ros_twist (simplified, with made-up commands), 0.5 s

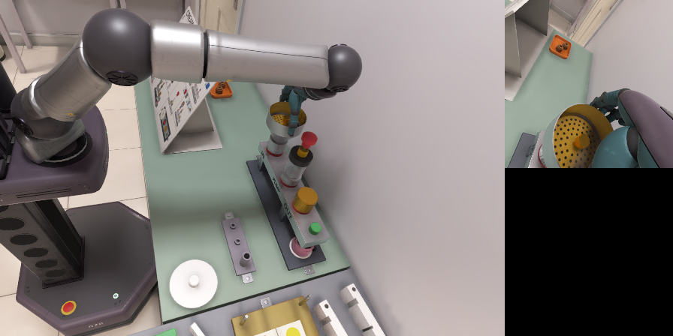R 605 -99 1035, 0 0 -100, 23 97 0, 96, tips 15 -11 123, 21 106 124, 4 102 125, -13 99 122, -28 99 105. Base. Camera 258 -582 1476, 34 56 -75, 93 -31 19

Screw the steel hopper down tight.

twist: {linear: {x: 0.000, y: -0.001, z: 0.000}, angular: {x: 0.00, y: 0.00, z: -0.19}}
gripper: {position: 0.081}
thumb: {thumb_x: 0.003, thumb_y: 0.100, thumb_z: 0.000}
index: {index_x: -0.002, index_y: -0.059, index_z: 0.011}
middle: {middle_x: 0.001, middle_y: -0.031, middle_z: 0.001}
ring: {ring_x: 0.000, ring_y: -0.003, ring_z: 0.000}
little: {little_x: 0.000, little_y: 0.001, little_z: -0.001}
cmd_vel: {linear: {x: 0.000, y: 0.000}, angular: {z: 0.000}}
